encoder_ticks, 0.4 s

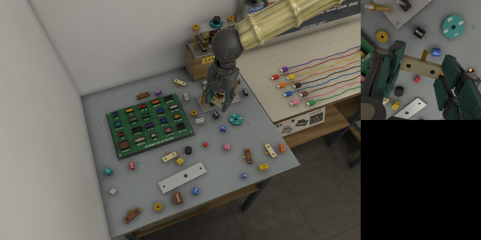R joints 126 41 41 112 -69 -60 -47, 689 -219 966, -2 2 -100, -98 -18 1, 51. Torso joints 658. Base. Camera 396 245 1679, 39 -38 -84, -71 -70 -2
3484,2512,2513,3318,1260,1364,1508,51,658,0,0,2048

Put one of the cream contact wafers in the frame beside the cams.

3471,2500,2468,3200,1303,1384,1749,41,657,0,0,2048
